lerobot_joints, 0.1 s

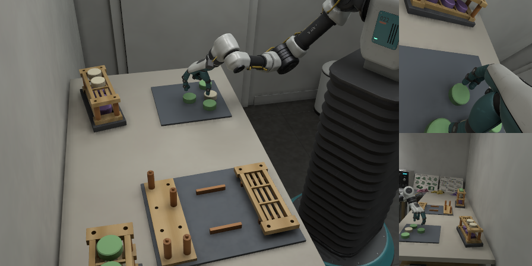R joints 16 30 98 -3 -98 62, 453 -487 76, 0 0 -100, 39 -92 0, 71, tips 15 3 124, 24 90 126, 6 90 125, -10 40 66, -21 39 60. Torso joints 401. Base. Camera 1355 523 912, -53 -59 -61, -75 67 1
{"j1.pos": 16.1, "j2.pos": 30.5, "j3.pos": 98.3, "j4.pos": -3.4, "j5.pos": -97.6, "j6.pos": 61.9, "grip.pos": 74, "thumb_x.pos": 15.1, "thumb_y.pos": 3.3, "thumb_z.pos": 124.4, "index_x.pos": 23.9, "index_y.pos": 89.5, "index_z.pos": 125.6, "middle_x.pos": 5.8, "middle_y.pos": 89.9, "middle_z.pos": 125.2, "ring_x.pos": -9.8, "ring_y.pos": 40.1, "ring_z.pos": 66.2, "little_x.pos": -21.2, "little_y.pos": 38.9, "little_z.pos": 59.5, "t1.pos": 401.0, "forward.pos": 0.0, "left.pos": 0.0, "turn_left.pos": 0.0}

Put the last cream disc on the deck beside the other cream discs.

{"j1.pos": 13.8, "j2.pos": 32.1, "j3.pos": 101.0, "j4.pos": -1.8, "j5.pos": -98.5, "j6.pos": 63.4, "grip.pos": 74, "thumb_x.pos": 15.1, "thumb_y.pos": 3.0, "thumb_z.pos": 124.5, "index_x.pos": 23.9, "index_y.pos": 90.3, "index_z.pos": 125.8, "middle_x.pos": 5.7, "middle_y.pos": 90.0, "middle_z.pos": 125.2, "ring_x.pos": -9.8, "ring_y.pos": 40.0, "ring_z.pos": 65.6, "little_x.pos": -21.0, "little_y.pos": 38.9, "little_z.pos": 59.6, "t1.pos": 401.0, "forward.pos": 0.0, "left.pos": 0.0, "turn_left.pos": 0.0}
